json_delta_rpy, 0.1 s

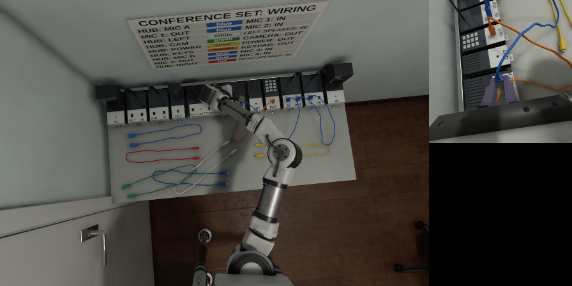R 832 17 75, 11 -56 -82, -99 -13 -4, 15. Base. Camera 489 109 1319, 13 1 -99, 4 -100 0

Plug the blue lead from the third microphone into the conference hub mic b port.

{"arm": {"position": {"x": -0.9, "y": -0.1, "z": -1.1}, "grip": 0.00}}
